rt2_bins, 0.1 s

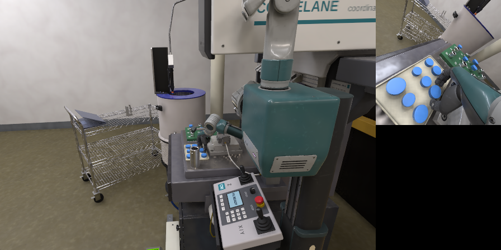R 184 -575 24, 0 0 -100, 30 -95 0, 42, tips 15 19 124, 24 75 125, 7 76 125, -10 41 66, -21 40 59. Base. Camera 293 559 610, -2 -93 -36, -100 3 -3

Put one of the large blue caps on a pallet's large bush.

0 128 128 128 128 128 128 143 128 128 128 128 128 128 128 128 128 128 128 128 128 128 128 128 128 128
